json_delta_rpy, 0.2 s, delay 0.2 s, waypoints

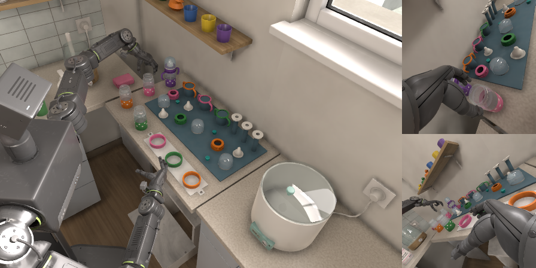R 317 231 93, -64 76 -14, 77 64 0, 81, tips 13 -10 103, 18 89 104, 3 90 105, -11 90 102, -24 88 86. L 221 780 134, 0 0 -100, -100 -8 0, 60, tips 13 -3 105, 20 -75 106, 5 -76 106, -8 -33 56, -18 -33 50. Base. Camera 495 -493 1028, 1 70 -72, 100 4 5

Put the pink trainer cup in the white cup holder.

{"right": {"position": {"x": -0.2, "y": -0.3, "z": -0.4}, "rotation": {"roll": -0.2, "pitch": 0.3, "yaw": -0.4}, "thumb": {"thumb_x": -0.1, "thumb_y": 0.1, "thumb_z": 0.0}, "index": {"index_x": 0.0, "index_y": -0.1, "index_z": 0.0}, "ring": {"ring_x": 0.0, "ring_y": -0.1, "ring_z": 0.0}}, "left": {"position": {"x": -0.3, "y": -2.3, "z": -0.2}, "thumb": {"thumb_x": 0.1, "thumb_y": -0.1, "thumb_z": 0.1}, "index": {"index_x": 0.0, "index_y": -0.2, "index_z": 0.0}, "middle": {"middle_x": 0.0, "middle_y": 0.3, "middle_z": 0.2}, "ring": {"ring_x": -0.1, "ring_y": 0.1, "ring_z": -0.9}, "little": {"little_x": 0.3, "little_y": 0.2, "little_z": -0.8}}, "base": {"forward": 0.0, "left": 0.1, "turn_left": 0.0}}
